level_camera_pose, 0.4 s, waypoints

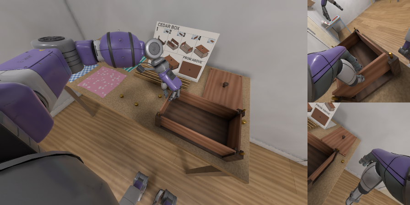R 442 271 44, 0 100 0, 48 0 88, 96, tips 15 -12 123, 21 106 124, 4 106 125, -13 107 122. L 75 390 310, 2 100 -3, -82 3 57, 3, tips 16 -35 124, 23 -53 126, 4 -53 125, -13 -50 122. Base. Head 29 54. Camera 517, 0 81 58, 100 0 0
R611568261500600500548500588096t500500500i500500500m500500500r500500500 L519598328502600497418503557003t500500500i500500500m500500500r500500500 B500500500 E500500

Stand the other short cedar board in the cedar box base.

L519605328502600497418503557000t501478492i497514494m500501500r501506497
